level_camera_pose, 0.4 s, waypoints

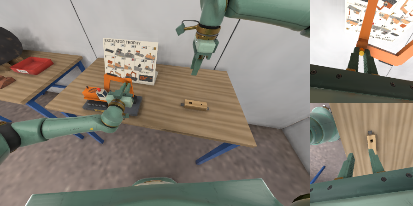R 164 246 381, -1 100 1, 14 -1 99, 35. L -146 359 407, 14 0 99, -99 0 14, 12. Base. Camera 557, 0 78 63, 100 0 0
R541562345499600501514499599035 L464590352514500599401500514012 B500500500

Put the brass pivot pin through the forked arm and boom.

L464590354514499599401500514001
